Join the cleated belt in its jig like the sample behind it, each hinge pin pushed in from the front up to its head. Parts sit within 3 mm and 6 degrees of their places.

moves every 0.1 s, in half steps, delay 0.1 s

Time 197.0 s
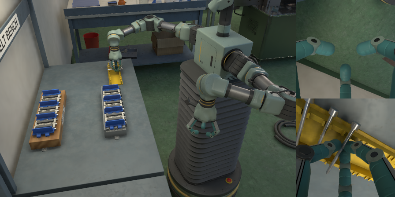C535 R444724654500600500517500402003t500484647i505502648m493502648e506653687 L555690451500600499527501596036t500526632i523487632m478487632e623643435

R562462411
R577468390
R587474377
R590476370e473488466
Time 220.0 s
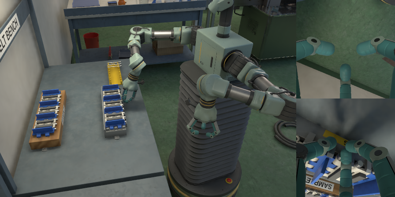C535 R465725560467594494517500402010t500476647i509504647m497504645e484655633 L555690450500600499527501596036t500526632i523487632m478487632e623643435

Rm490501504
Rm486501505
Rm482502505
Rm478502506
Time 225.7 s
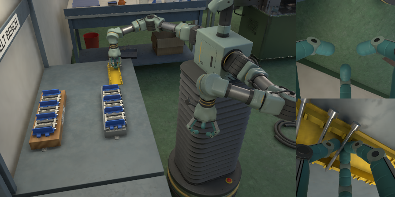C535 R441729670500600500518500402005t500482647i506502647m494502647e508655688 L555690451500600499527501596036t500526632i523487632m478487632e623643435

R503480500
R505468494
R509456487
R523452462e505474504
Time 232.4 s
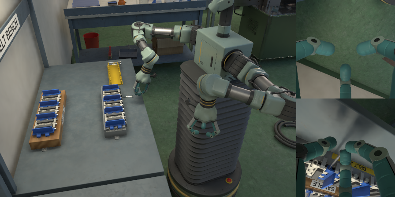C535 R484724575467594494517500402012t500476647i508504647m492504647e486653645 L555690450500600500527500596036t500526632i523487632m478487632e623643435

R490512500
R478502499
R472498497
R468496494
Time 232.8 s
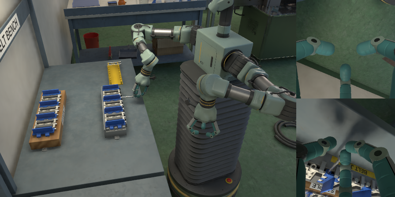C535 R481726574466594494518500402012t500476647i508504647m493504646e486654645 L555690451500600499527501596036t500526632i523487632m478487632e623643435

R463494493e500492493
R454492491m497500502
R447494491m496501502
R440494491m494502503
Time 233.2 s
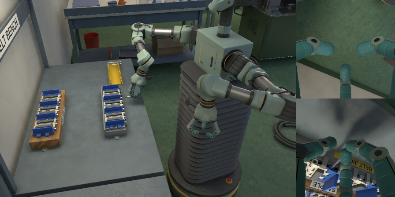C535 R474725573466594494518500402012t500476647i508504647m493503647e486653644 L555690450500600500527501596036t500526632i523487632m478487632e623643435

R438496490m494502503
R447496491m497501501
R460498493m502500499
R477496498m504499498
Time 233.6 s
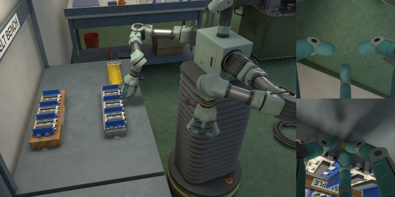C535 R465725571467594494518500402014t500476647i508504647m489505649e486653643 L555690450500600499527501596036t500526632i523487632m478487632e623643435

Rm503499498
R496498502m500499500
Rm497498501
Rm495498502
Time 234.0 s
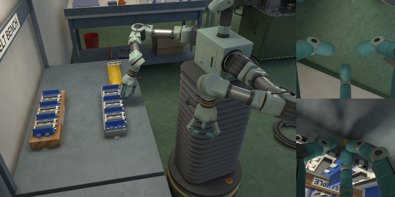C535 R463725570466594494518500402011t500476647i509504647m496504646e486654643 L555690450500600499527501596036t500526632i523487632m478487632e623643435

Rm492498502
Rm490499503
Rm488499504
R507496507m487500504
R522492514501500496500m486500505
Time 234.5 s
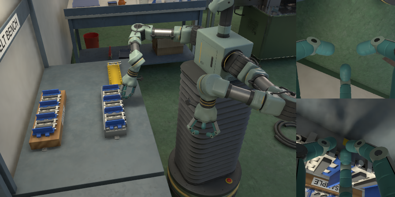C535 R464725570467594494518500402011t500476647i509504647m494503646e486654643 L555690450500600499527501596036t500526632i523487632m478487632e623643435

R527482537503500485500m486501505
R522466568506500468500m491502503
R506456604507502460500m503502499
R485458633505500459500m510500497
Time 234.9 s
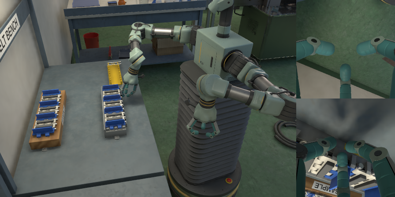C535 R467722577477597496518500402019t500476647i508504647m481504651e487651651 L555690450500600500527500596036t500526632i523487632m478487632e623643435

R470470654505500466500m510499497
R458480663503500475500m507499497e543482601
R453490666503500482500
R453494666502500487500m502500499
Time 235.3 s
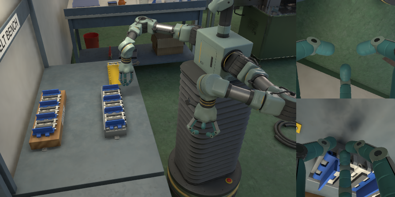C535 R462717602495600499518500402012t500476647i508504647m492504647e494647669 L555690451500600499527501596036t500526632i523487632m478487632e623643435

R453500666
R453502666
R453504666
R453504666
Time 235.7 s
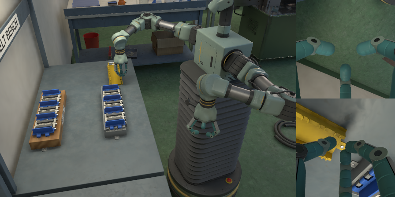C535 R454718630500600499518499402012t500476647i508504647m492504647e503648682 L555690451500600499527501596036t500526632i523487632m478487632e623643435

R453504666
R454504665
R456504659
R460506647
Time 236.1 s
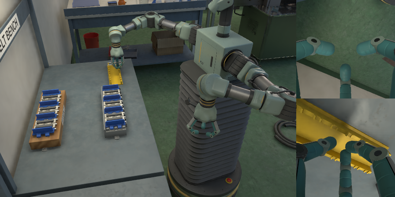C535 R445719657500600499517499402012t500476647i508504647m492504647e509650689 L555690451500600499527501596036t500526632i523487632m478487632e623643435

R467510620
R477516587
R487514552
hold
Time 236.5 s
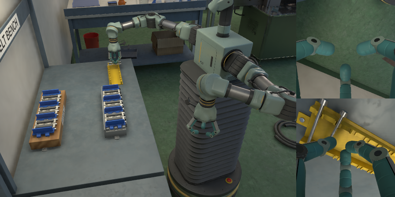C535 R440721675500600499518499402012t500476647i508504647m492504647e509651689 L555690451500600499527501596036t500526632i523487632m478487632e623643435

R500502507
hold
hold
hold
hold
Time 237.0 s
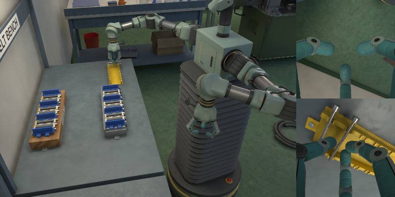C535 R439722678500600499518500402012t500476647i508504647m492504647e508652689 L555690451500600499527501596036t500526632i523487632m478487632e623643435

hold
R502496497
hold
hold
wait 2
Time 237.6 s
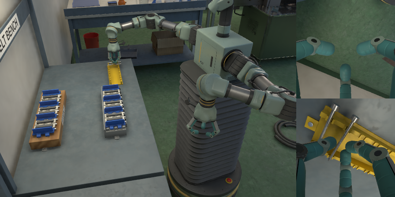C535 R439722678500600500518500402012t500476647i508504647m492504647e508652689 L555690451500600499527501596036t500526632i523487632m478487632e623643435

R506510499e495496494
R506524499e495502494
R506534499e490512493
R506534499
R504524501
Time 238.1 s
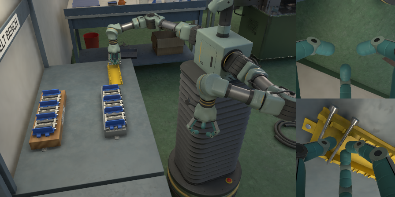C535 R439726678500600500518500402012t500476647i508504647m492504647e508653688 L555690451500600499527501596036t500526632i523487632m478487632e623643435

R503512500500500500500
hold
R503498500
hold
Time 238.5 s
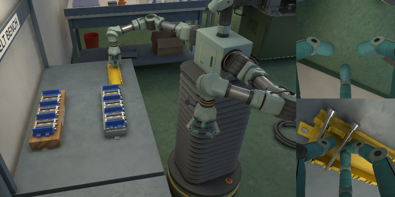C535 R439729678500600500518500402012t500476647i507504646m492504647e508654688 L555690451500600499527501596036t500526632i523487632m478487632e623643435

hold
Ri500501501
Rt500505500i497498500m504498500
hold
Rt500505500
Rt500505500
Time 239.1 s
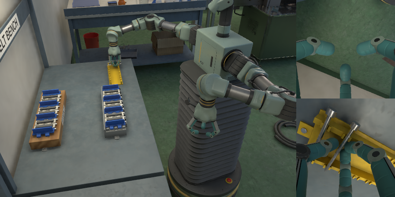C535 R439729678500600500518500402007t500480647i506503647m493503648e508654688 L555690451500600499527501596036t500526632i523487632m478487632e623643435

Rt500505500
Rt500502499i497499498m505498497
Rt500504498i493497496m509496495
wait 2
R503486500m507497497
R504474498
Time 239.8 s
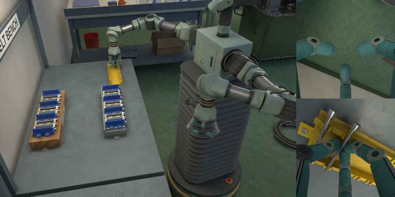C535 R439729678500600500518500402004t500483647i506502647m494502647e508654688 L555690451500600499527501596036t500526632i523487632m478487632e623643435

R507460490i493498497
R515454476
R530456445
R546462412
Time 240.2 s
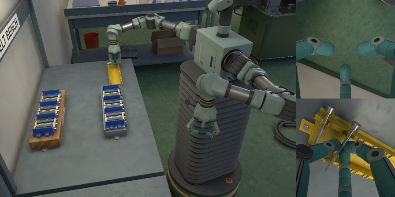C535 R440724677500600500518500402004t500483647i506502647m494502648e509652689 L555690451500600499527501596036t500526632i523487632m478487632e623643435

R561470381
R572476364
R576480355
R579482354
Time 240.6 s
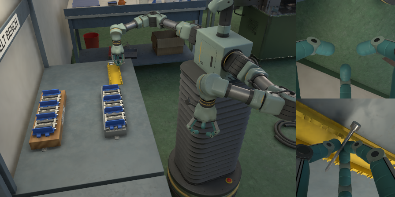C535 R449719660499600500518500402004t500483647i506502647m494502648e511649692 L555690451500600499527501596036t500526632i523487632m478487632e623643435

R578482352e469484465
R577482353m508497496e460484453
R575482352
R573484352
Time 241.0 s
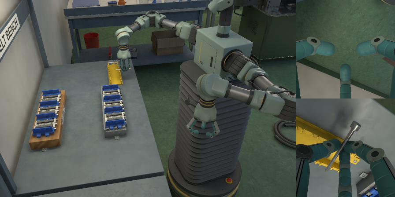C535 R463716632499600500518500402004t500483647i506502647m494502648e506647686 L555690451500600499527501596036t500526632i523487632m478487632e623643435

R564490347t500504498i492497496m509497495
R554494344
R536500341m508497496
R521508345t500503499i493498497
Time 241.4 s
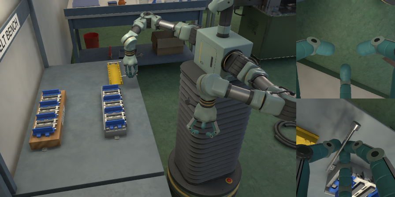C535 R472715609499600500518500402004t500483646i506502647m494502648e498646675 L555690451500600499527501596036t500526632i523487632m478487632e623643435

R509522358e445512368
R504536379
R503544418
R502544457
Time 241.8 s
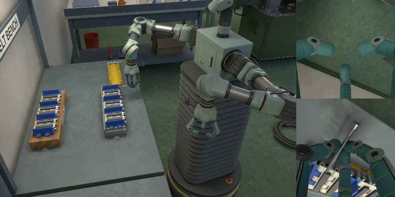C535 R475719582500600500518500402004t500483646i506502647m494502648e487649650 L555690450500600499527501596036t500526632i523487632m478487632e623643435

R502530487
hold
hold
hold
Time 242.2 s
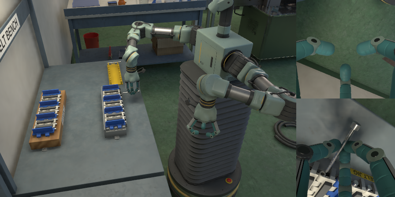C535 R475724579500600500518500402004t500483646i506502648m494502648e487652648 L555690451500600499527501596036t500526632i523487632m478487632e623643435

hold
hold
hold
R501498506
hold
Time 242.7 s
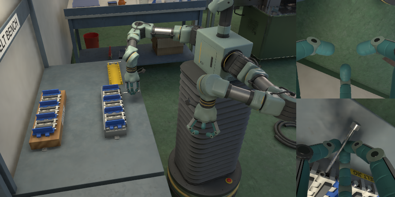C535 R475724579500600500518500402004t500483646i506502648m494502648e487652648 L555690450500600500527500596036t500526632i523487632m478487632e623643435

hold
hold
hold
R490500500501502498500
R480502498501504496500
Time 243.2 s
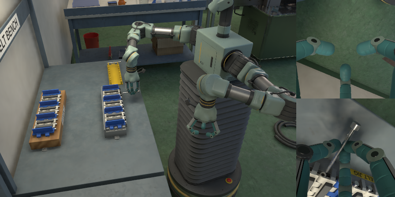C535 R475724579500600500518500402004t500483646i506502648m494502648e487652648 L555690450500600499527501596036t500526632i523487632m478487632e623643435

R472504497
R471502496
R468498496
R466498495
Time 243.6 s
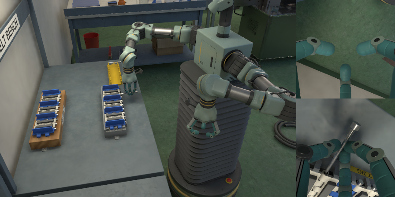C535 R471725578502600500516500401004t500483646i506502648m494502648e486652646 L555690450500600499527501596036t500526632i523487632m478487632e623643435

R466496495
R468498496
R478498499
R489498502
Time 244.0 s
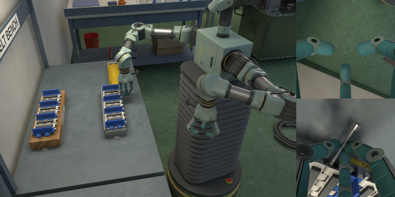C535 R465725577502600500516500401004t500483646i506502648m494502648e486652643 L555690450500600499527501596036t500526632i523487632m478487632e623643435

Rm507497497
hold
Rt500504499i491497496m507496496
Rt500505498i490496495m508495495
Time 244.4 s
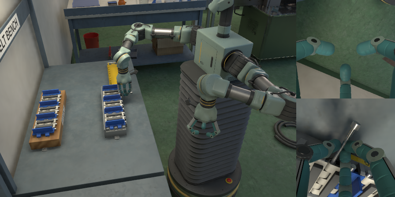C535 R464725577502600500516500401004t500483646i507502648m495502648e486652643 L555690450500600499527501596036t500526632i523487632m478487632e623643435

Rt500498499i501502500m499502500
hold
hold
Rt500498500i500502500m499502500
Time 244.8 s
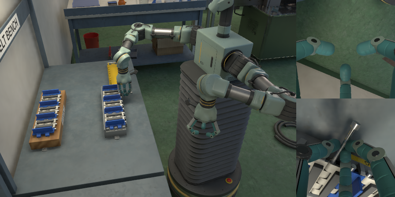C535 R464725577502600500516500401006t500482646i509503648m496503648e486652643 L555690450500600499527501596036t500526632i523487632m478487632e623643435

Rt500497500
Rt500497500m498501500
Rt500496501m498500500
Rm497499500
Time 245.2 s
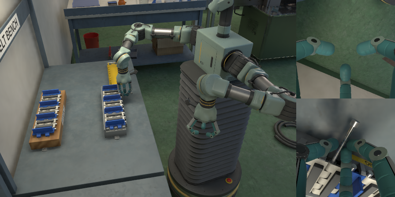C535 R464725577502600500516500401009t500479646i510505649m497503647e486652643 L555690450500600499527501596036t500526632i523487632m478487632e623643435

Ri498500499m497498500
hold
Rm497499500
hold
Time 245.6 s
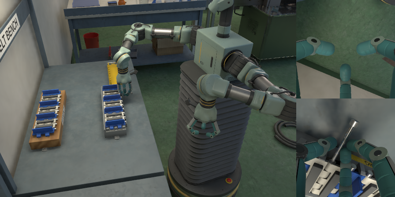C535 R464725577502600500516500401010t500476647i510505649m497502645e486652643 L555690450500600500527501596036t500526632i523487632m478487632e623643435

Ri498500499m498500500
Rm497500501
Rm497501501
R500496503499500502500i497499498m492504503
R505484504499500509500m489506505
R515472506497500515500m486508506
R538468515495500524500m485509506
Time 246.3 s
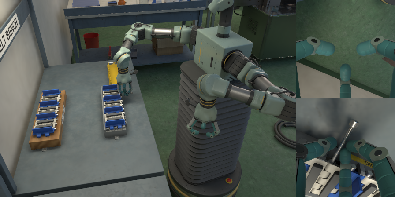C535 R464724577500600500516500401012t500476647i508504647m492504647e486651644 L555690450500600499527501596036t500526632i523487632m478487632e623643435

R564474524495498531500m497502501
R581484532494498535500t500499500m506497497
R584494534494498535500m510495496
R569508528494498532500m508496497
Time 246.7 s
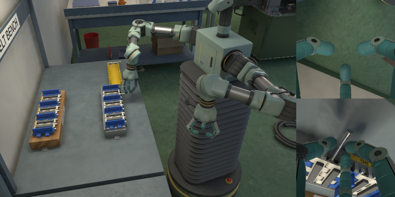C535 R472720580485599497517500401017t500476647i507504647m485508650e487649651 L555690450500600500527500596036t500526632i523487632m478487632e623643435

R549522518494498528500
R529532508496500519500
R512534504
R500524500e497514493
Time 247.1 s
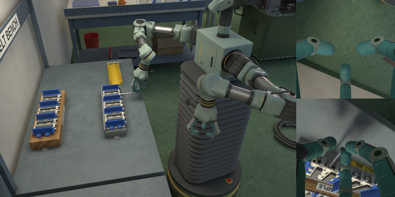C535 R481724583467594494518500402012t500475647i507504647m492505647e488652654 L555690450500600499527501596036t500526632i523487632m478487632e623643435

R490514500e499506492
R480502498e499498492
R472498497
R468494494
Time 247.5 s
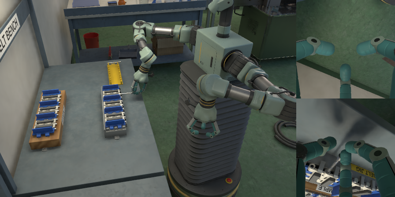C535 R479727583467594494517500402012t500475647i507504647m493505647e488653654 L555690451500600499527501596036t500526632i523487632m478487632e623644435

R463492493m500499500
R457492491
R447494491
R438498490m496500501
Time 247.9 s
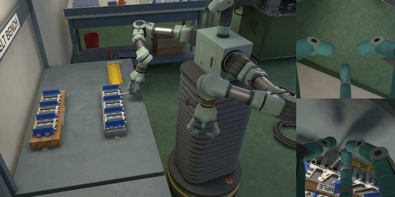C535 R472725581467594494518500402012t500475647i509504647m494504646e488653653 L555690450500600499527501596036t500526632i523487632m478487632e623643435

R438498490m499500500
R447496491
R460496493m501500500
R478496499
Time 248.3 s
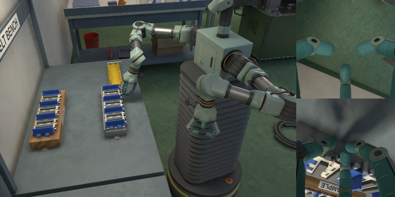C535 R463726579467594494518500402012t500475647i508504647m492504647e488653651 L555690450500600499527501596036t500526632i523487632m478487632e623643435

Rm498501501
R493498503m493501503
Rm489501504
Rm484501506
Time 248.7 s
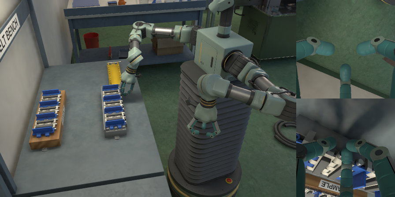C535 R461725579467594494518499402011t500475647i510504648m498504645e487653651 L555690450500600499527501596036t500526632i523487632m478487632e623643435

Rm480501506
Rm476501507
Rm474500507
R503498507500500500500m473500507
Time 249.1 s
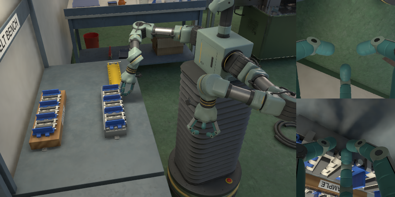C535 R462725579467594493518499402011t500475647i509504647m495504646e487653651 L555690450500600499527501596036t500526632i523487632m478487632e622643435

R518496513501500498500m473499506
R526484536504502488500m474499506e508478523
R522466565507502470500m479499504
R505454602506502458500m491499502
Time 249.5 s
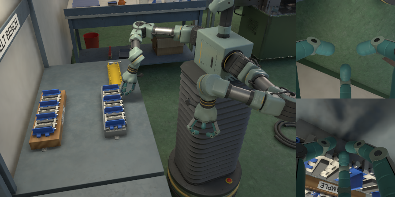C535 R465724581471595495518500402019t500475647i507504647m481504650e488651654 L555690450500600500527500596036t500526632i523487632m478487632e622644435

R484454631507500453500m500498500
R467464651504500461500
R457478661504500471500m502499500
R454490665503500482500
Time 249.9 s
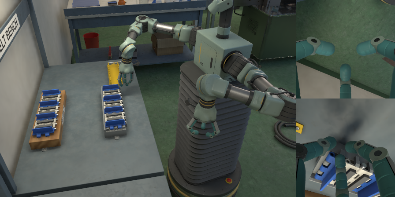C535 R463718599492600498518500402022t500475647i507504647m476503651e493647665 L555690451500600499527500596036t500526632i523487632m478487632e622644435

R453496666e545494575
R455502667
R455502667
R456506666
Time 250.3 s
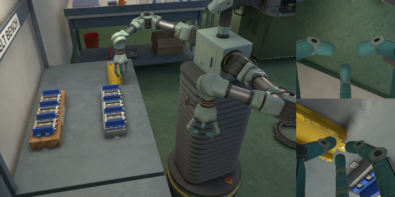C535 R453717630500600499518499402022t500475647i507504647m476502651e503647682 L555689451500600499527501596036t500526632i523487632m478487632e623643435

R456504666
R456504666
R456504666
R459506658
